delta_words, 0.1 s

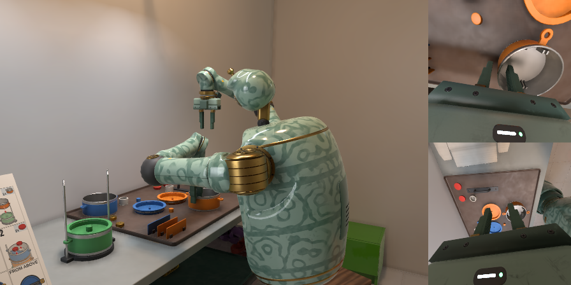R -29 154 1586, 1 100 0, 93 -1 -36, 36. L -63 408 1343, -1 100 0, 50 1 86, 30. Base. Camera 462, 0 14 99, 100 -1 0

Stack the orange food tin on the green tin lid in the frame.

R right 0 L left 1 near 1 tipaway 0 close 30 B500500500
